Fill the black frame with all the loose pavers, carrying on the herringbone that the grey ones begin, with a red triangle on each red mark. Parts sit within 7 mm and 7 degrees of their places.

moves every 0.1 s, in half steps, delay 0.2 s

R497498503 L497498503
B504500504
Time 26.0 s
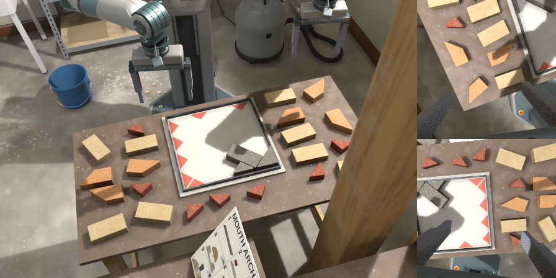C551 R456710459500600500400500499128e396655518 L574720513500600500400500499128e614665587

B513499512
B525497524
B536496535
B543496543
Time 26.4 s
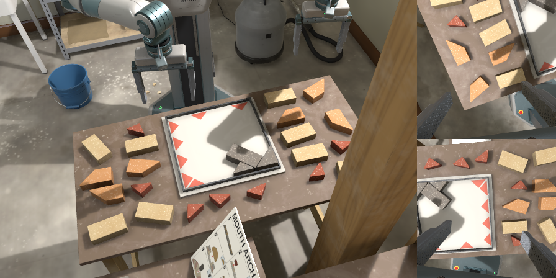C551 R460709456500600500400500496128e398655515 L576719513500600500400500497128e615665587

B547496546
L500496504 B546496546
B542496541
B533497533
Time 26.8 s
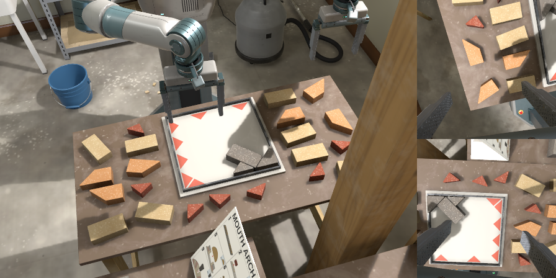C551 R481710439500600501401500484128e411655493 L589720509500600501401500485128e618665588

B521498522
hold
hold
hold
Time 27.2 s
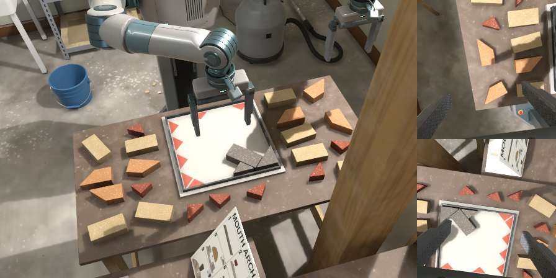C551 R497710429499600501403499476128e424655475 L599720509500600500403500476128e621666591

hold
hold
hold
hold
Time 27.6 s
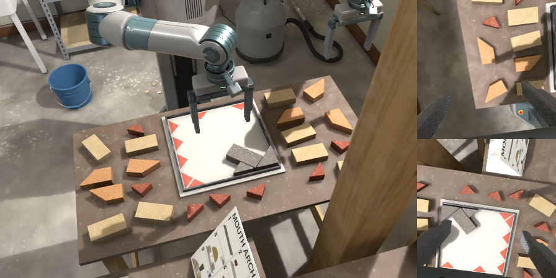C551 R496709431500600500403500476128e424655475 L598719510500600500403500476128e621665591

hold
hold
E490501
R497500501 E465503
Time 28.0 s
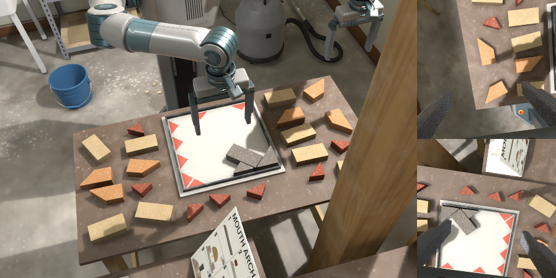C551 R496710430499600500403500476128e424655475 L598720510500600500403500476128e621665591

E437506
E420508
E426508
hold
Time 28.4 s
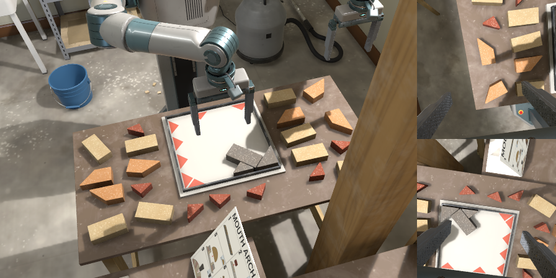C551 R496710430500600500403500476128e424655475 L598720510500600500403500476128e621665591

R497498503 L498498501
hold
hold
hold
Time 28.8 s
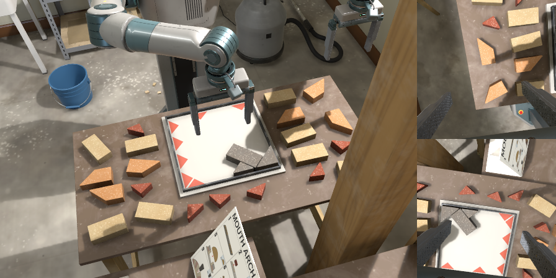C551 R496710430500600500403500476128e424655475 L598720510500600500403500476128e621665591

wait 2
R484506501500506500460 L496510499500500500460
R467516500500514500460 L497528493500500500460
R435538498500530500460 L497560483500498500460
R409554495500542500475 L497590473500498500482
